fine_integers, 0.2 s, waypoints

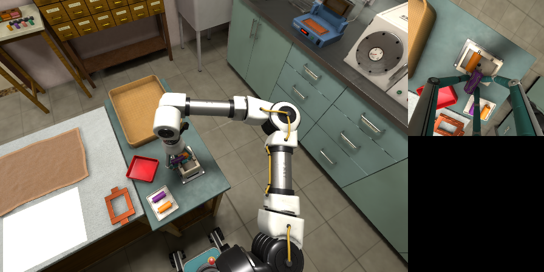R 500 -84 107, 0 -1 -100, -100 -5 0, 28, tips 0 -24 199, 15 11 198, -15 11 199. Camera 156 -38 894, 45 -22 -87, -44 -90 0
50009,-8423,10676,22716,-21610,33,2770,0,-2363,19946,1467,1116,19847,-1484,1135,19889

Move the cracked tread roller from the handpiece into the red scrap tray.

52860,-2296,9925,22871,-21445,14,1292,0,-1747,19813,1354,806,19760,-1305,722,19742
